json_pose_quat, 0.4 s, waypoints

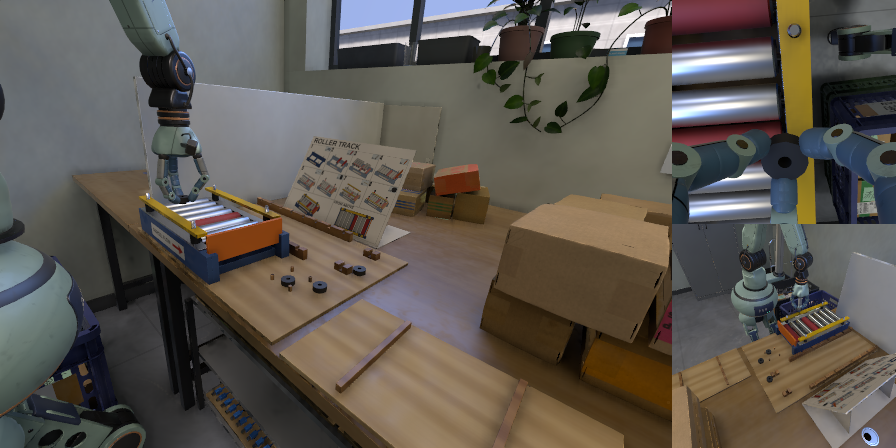R 289 116 909, -1 -2 -100, -82 58 -1, 23, tips 0 -18 146, 17 10 146, -18 10 146. Base. Camera 15 -581 1108, 71 62 -34, 67 -74 6
{"arm": {"position": [0.289, 0.116, 0.909], "rotation": [0.007, 0.459, -0.888, 0.006], "gripper": 0.023, "thumb": [0.000, -0.018, 0.146], "index": [0.017, 0.010, 0.146], "middle": [-0.018, 0.010, 0.146]}, "base": [0.000, 0.000, 0.000]}

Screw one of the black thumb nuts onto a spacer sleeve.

{"arm": {"position": [0.273, 0.215, 0.908], "rotation": [0.005, 0.693, -0.721, 0.001], "gripper": 0.008, "thumb": [0.000, -0.009, 0.141], "index": [0.006, 0.003, 0.140], "middle": [-0.005, 0.002, 0.139]}}
